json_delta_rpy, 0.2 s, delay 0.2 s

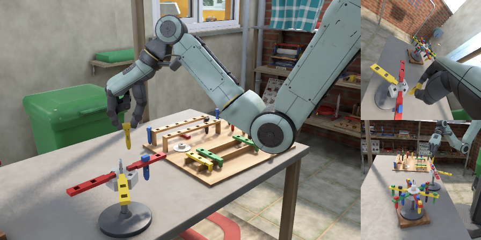R 457 390 281, 9 0 -100, 18 98 2, 5, tips 20 40 148, 22 75 149, 8 54 76, -14 52 68. Base. Camera -337 587 582, 86 -38 -34, -41 -91 -2

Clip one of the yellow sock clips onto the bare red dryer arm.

{"arm": {"position": {"x": -18.6, "y": 44.8, "z": -0.1}, "rotation": {"roll": 0.3, "pitch": 1.5, "yaw": 8.1}, "grip": 0.00, "thumb": {"thumb_x": 1.4, "thumb_y": -0.1, "thumb_z": 0.3}}}
